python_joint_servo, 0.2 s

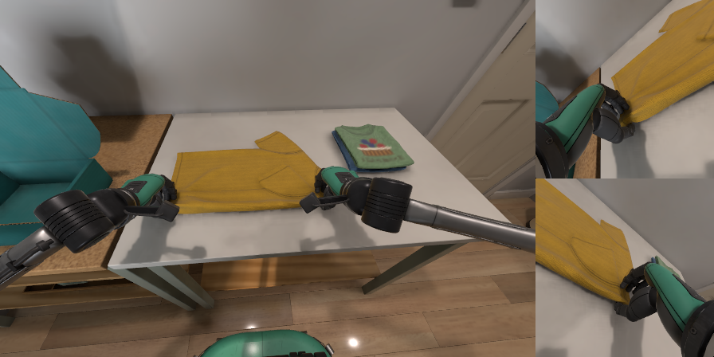R joints 57 68 -66 140 -160 74 -105, 458 -169 22, 19 1 -98, 98 1 19, 30, tips 15 24 124, 21 69 125, 4 70 125, -12 70 121, -28 72 109. L joints 12 60 -18 141 20 -73 53, 455 213 23, 19 0 -98, -98 1 -19, 30, tips 15 -24 124, 21 -70 125, 4 -69 125, -12 -69 122, -27 -72 109. Torso joints 181. Base. Camera 175 -6 422, 66 -5 -75, -6 -100 1
right.servo_j([0.993, 1.182, -1.151, 2.439, -2.784, 1.289, -1.835])
right.gripper.move(0.030)
right.move_thumb(0.015, 0.024, 0.124)
right.move_index(0.021, 0.069, 0.125)
right.move_middle(0.004, 0.070, 0.125)
right.move_ring(-0.012, 0.070, 0.121)
right.move_little(-0.028, 0.072, 0.109)
left.servo_j([0.212, 1.043, -0.318, 2.459, 0.349, -1.269, 0.931])
left.gripper.move(0.030)
left.move_thumb(0.015, -0.024, 0.124)
left.move_index(0.021, -0.070, 0.125)
left.move_middle(0.004, -0.069, 0.125)
left.move_ring(-0.012, -0.069, 0.122)
left.move_little(-0.027, -0.072, 0.109)
torso.move(0.181)
base.move(0.000, 0.000, 0.000)

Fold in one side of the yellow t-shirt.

right.servo_j([1.017, 1.184, -1.131, 2.449, -2.733, 1.309, -1.852])
right.gripper.move(0.036)
right.move_thumb(0.015, 0.021, 0.124)
right.move_index(0.021, 0.072, 0.125)
right.move_middle(0.004, 0.072, 0.125)
right.move_ring(-0.012, 0.073, 0.121)
right.move_little(-0.027, 0.075, 0.109)
left.servo_j([0.237, 1.050, -0.299, 2.471, 0.396, -1.296, 0.919])
left.gripper.move(0.036)
left.move_thumb(0.015, -0.021, 0.124)
left.move_index(0.021, -0.073, 0.125)
left.move_middle(0.004, -0.072, 0.125)
left.move_ring(-0.012, -0.073, 0.122)
left.move_little(-0.027, -0.075, 0.109)
